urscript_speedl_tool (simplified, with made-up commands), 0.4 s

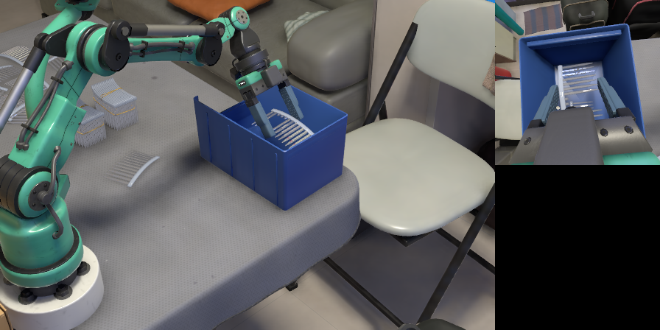R 33 676 1013, 41 80 -43, -69 -3 -72, 59. Camera 783, -2 60 80, 100 3 0

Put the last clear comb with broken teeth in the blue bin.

speedl(in_tool([-0.070, -0.003, 0.146, -0.04, -0.04, 0.15]), a=5)
rq_move(86)
